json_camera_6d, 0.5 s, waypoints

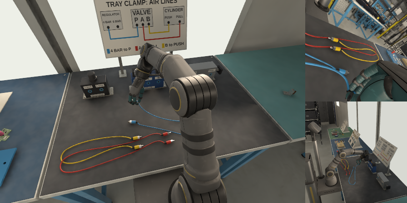R -66 0 648, 1 66 75, -62 59 -51, 5, tips 14 33 103, 17 48 104, 3 52 105. Base. Head -12 49. Camera 556, 0 -66 -75
{"arm": {"position": [-0.066, 0.000, 0.648], "rotation": [0.781, 0.466, -0.415, -0.625, 0.592, -0.510], "gripper": 0.005, "thumb": [0.014, 0.033, 0.103], "index": [0.017, 0.048, 0.104], "middle": [0.003, 0.052, 0.105]}, "base": [0.000, 0.000, 0.000], "head": [-0.208, 0.854]}

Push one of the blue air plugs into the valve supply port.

{"arm": {"position": [-0.066, -0.037, 0.692], "rotation": [0.368, 0.698, -0.615, -0.930, 0.277, -0.242], "gripper": 0.000, "thumb": [0.014, 0.043, 0.100], "index": [0.017, 0.042, 0.102], "middle": [0.004, 0.047, 0.103]}, "base": [0.000, 0.000, 0.000], "head": [-0.208, 0.854]}
